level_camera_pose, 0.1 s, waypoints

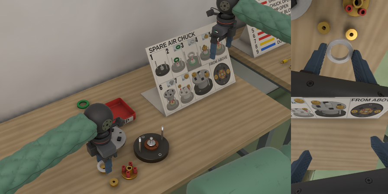R 304 741 1200, 0 100 0, 67 0 75, 110. L -142 889 733, 0 100 0, 57 0 -82, 47. Camera 986, 0 64 77, 100 1 0
R576685550500600500567500575110 L464722433500600500557500418047

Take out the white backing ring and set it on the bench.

L458731427500600499557500418045
